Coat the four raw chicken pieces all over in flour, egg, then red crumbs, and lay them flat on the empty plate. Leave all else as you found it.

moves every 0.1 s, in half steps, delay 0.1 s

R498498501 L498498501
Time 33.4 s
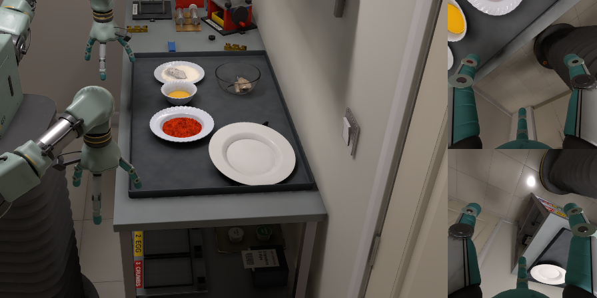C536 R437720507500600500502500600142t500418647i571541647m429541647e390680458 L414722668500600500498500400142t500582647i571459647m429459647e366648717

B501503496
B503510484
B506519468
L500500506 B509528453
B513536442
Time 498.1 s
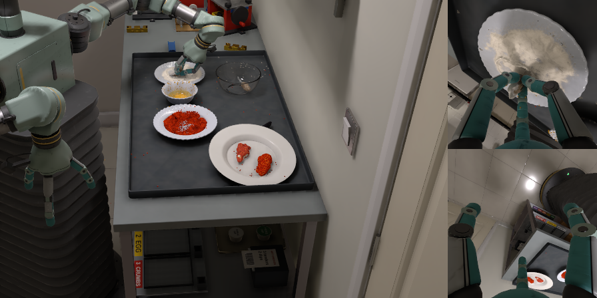C536 R410720505500600500495500600142t500418647i571541647m429541647e345677483 L469770745453586517581550470007t500506647i513494648m488494648e431697749

L513486494t500511500i503497499m496497499
L507484496t500517500i507494499m492494499
Lt500515500i507494499m492494499
Lm493495500
Lm497498500
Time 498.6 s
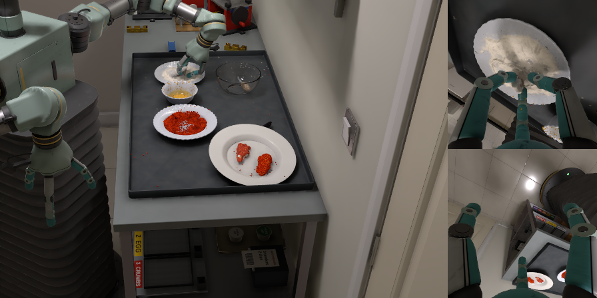C536 R411721505500600500495500600142t500418647i571541647m429541647e346677483 L472769743456588516583547470026t500521647i519489646m482490647e432697749

hold
hold
hold
Li499500500
L500494500
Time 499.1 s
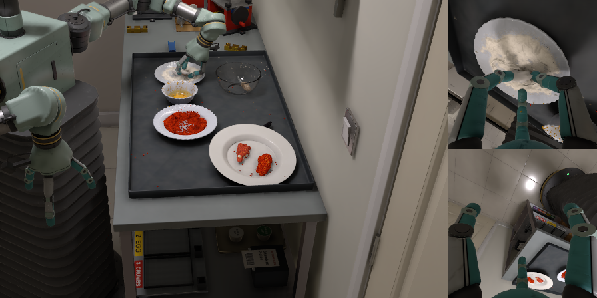C536 R411721505500600500495500600142t500418647i571541647m429541647e345677483 L472768743456588516583547470033t500525647i522487646m479488647e432697749

L505490496
L509480495499498496500t500505500i505498500m496498500
L504462492496498487500
Re503498501 L492446494493500473500m496498500e445472525
L461446496485500450500t500502500e374464551
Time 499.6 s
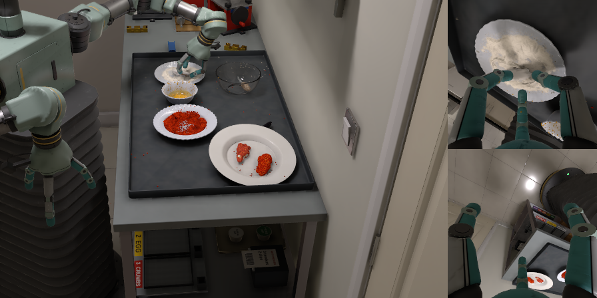C536 R411721505500600500495500600142t500418647i571541647m429541647e345677483 L473766743457589515584545470039t500528647i524486646m476486647e432696749

L434456499478500434500
L427474497476500434500
L437490494478500446500
L464498493485500467500
L484498495
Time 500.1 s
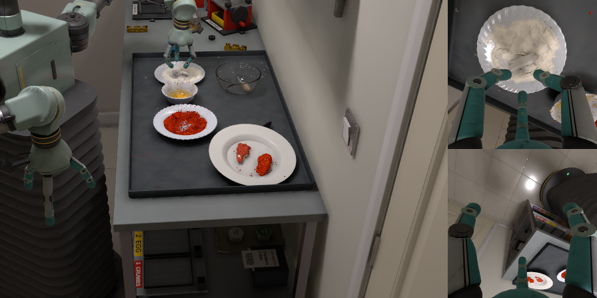C536 R410720506500600500495500600142t500418647i571541647m429541647e345676483 L464759742493600503594508466044t500530647i526485646m474485647e401692759

hold
hold
hold
hold
hold
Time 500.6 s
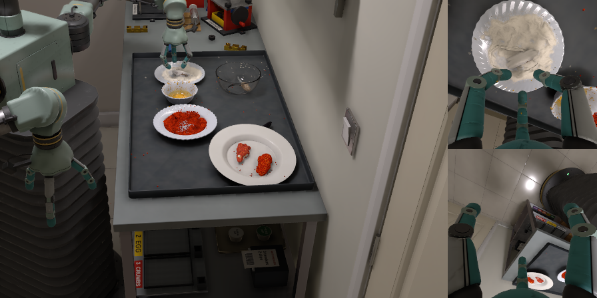C536 R411721505500600500495500600142t500418647i571541647m429541647e346676483 L463759742500600500594500466044t500530647i526485646m474485647e395694759

hold
hold
L498498501
L498498501
hold
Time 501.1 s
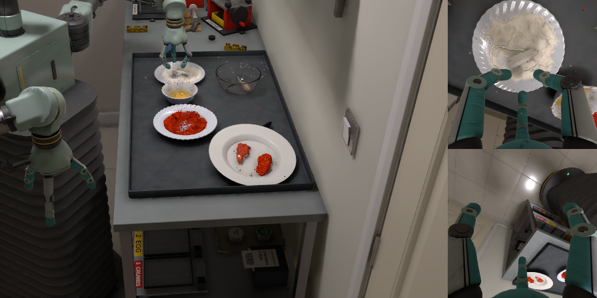C536 R411721505500600500495500600142t500418647i571541647m429541647e345676483 L463759742500600500594500466044t500530647i526485646m474485647e395694759

hold
hold
hold
hold
hold
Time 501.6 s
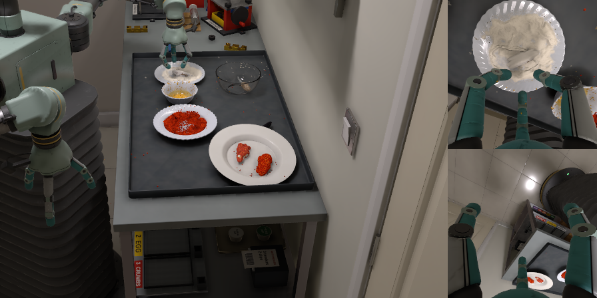C536 R410721505500600500495500600142t500418647i571541647m429541647e345676483 L463759742500600500594500466044t500530647i526485646m474485647e395694759

hold
hold
hold
hold
hold
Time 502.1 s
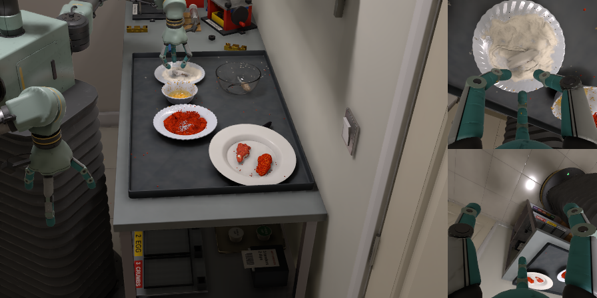C536 R410721505500600500495500600142t500418647i571541647m429541647e345676483 L463759742500600500594500466044t500530647i526485646m474485647e395694759

hold
hold
L498498501500498500500
L504504505500486500500
L511512513500468500500
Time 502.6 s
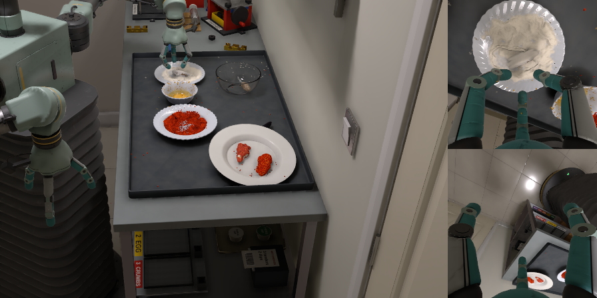C536 R410721505500600500495500600142t500418647i571541647m429541647e345676483 L463759742500600500594500466044t500530647i526485646m474485647e395694759

L521524525500444500500
L527536531502428499500e527526499
Re504504501 L524544528502434499500e525530498
L517548520500454500500
L508540510500476500500
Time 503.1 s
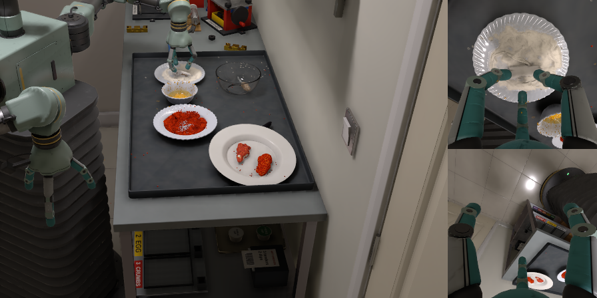C536 R410721505500600500495500600142t500418647i571541647m429541647e346677483 L467765746500600500600500500044t500530647i526485646m474485647e398697759

L501532504t500495500i497502500m504502500
L498520501i496502500
Lt500495500m504502500
Lt500495500i496502500m505503500
Lt500495500i496502500
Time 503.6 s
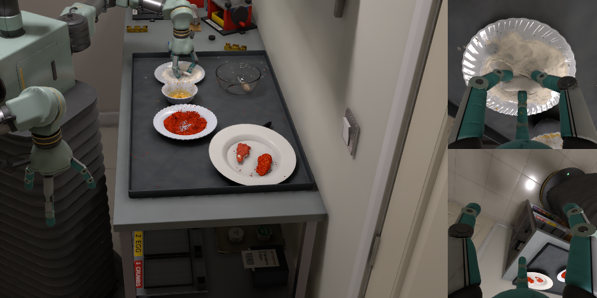C536 R410721505500600500495500600142t500418647i571541647m429541647e346677483 L468771747500600500599500511035t500525647i523487646m478487647e400700759

Lt500495500i496502500m505503500
Lt500494500i496502500m505503500
Lt500494500i495502500m506503500
Lt500493499i495503500m506504499
Lt500493499i494503499m507504499
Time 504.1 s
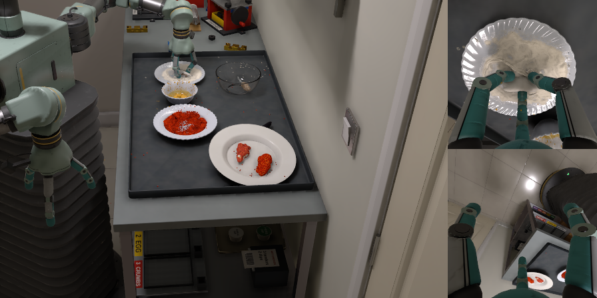C536 R410721505500600500495500600142t500418647i571541647m429541647e346677483 L468772747500600500599500511026t500519648i520489647m481489648e400700759

Lt500492499i493504499m504502498
Lt500498499i493504499
Li493504499
Lt500495498i495502498m505504498
Lt500492498i494502497m507505497
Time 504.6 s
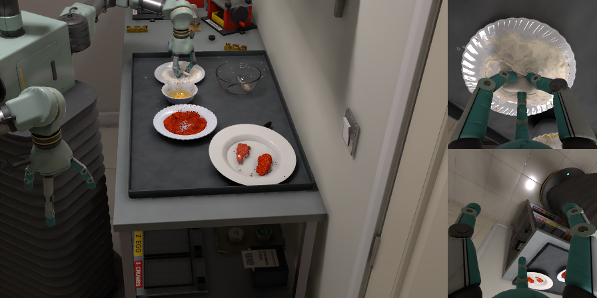C536 R410721505500600500495500600142t500418647i571541647m429541647e346677483 L468771747500600500599500511022t500517648i517491648m482489648e400700759

hold
hold
hold
hold
hold
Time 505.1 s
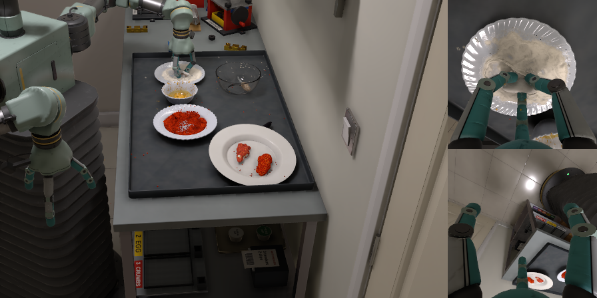C536 R410721505500600500495500600142t500418647i571541647m429541647e346677483 L468772747500600500599500511019t500513648i516492647m482489648e400700759

hold
hold
hold
hold
hold
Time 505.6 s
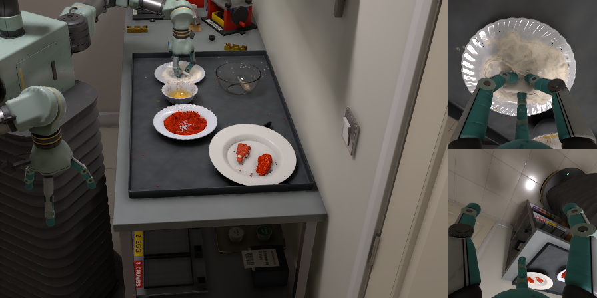C536 R410721505500600500495500600142t500418647i571541647m429541647e346677483 L468772747500600500599500511018t500513648i516492647m482489648e400700759

hold
L497500499
hold
hold
hold
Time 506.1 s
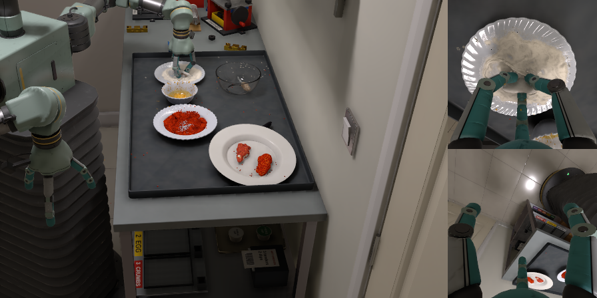C536 R410721505500600500495500600142t500418647i571541647m429541647e346677483 L468772747500600500599500511018t500513648i515492647m482489648e400700759

L498498501
L499498504
L503496508
L503496508
hold
